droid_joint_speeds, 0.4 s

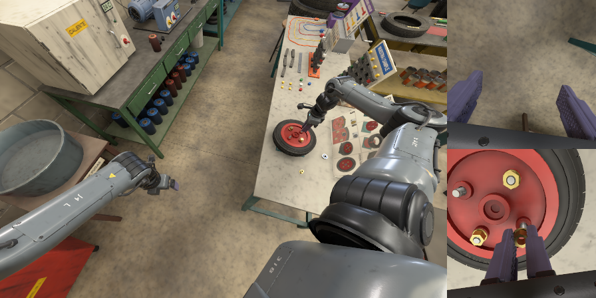R joints -51 76 37 68 -73 -2 -147, 222 -743 115, 0 0 -100, 42 -91 0, 16. L joints 103 2 -130 85 -49 17 -50, 502 16 161, 0 -4 -100, -71 -71 3, 94. Torso joints 504. Base. Camera 205 -47 818, 33 -34 -88, -72 -69 0

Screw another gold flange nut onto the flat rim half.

[0.07, 0.03, -0.08, -0.04, 0.01, 0.02, -0.03, 1.00, 0.00, 0.00, 0.00, 0.00, 0.00, 0.00, 0.00, 0.00, 0.000, 0.000, 0.000, 0.000]
